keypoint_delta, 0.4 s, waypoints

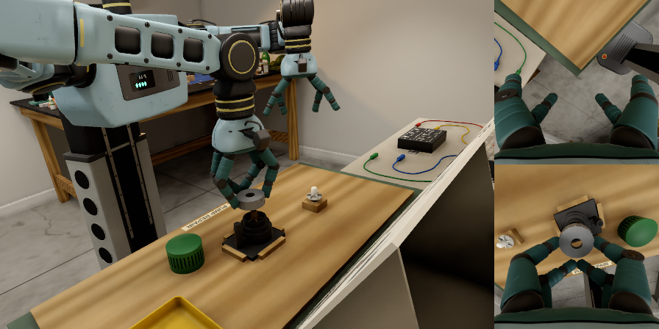R -29 252 507, 0 100 0, -89 0 -46, 41, tips 19 -28 130, 19 28 131, -19 7 126, -19 -7 126. L 112 188 798, 0 100 0, -100 0 5, 112, tips 19 83 123, 19 -82 123, -19 -39 131, -19 38 131. Base. Camera 346, -4 37 93, 100 10 0

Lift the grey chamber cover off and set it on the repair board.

R444515553486501494513501508t500513497i501478494m500500499r500500499 L500500500t500500500i500500500m500501500r500500500 B500500500
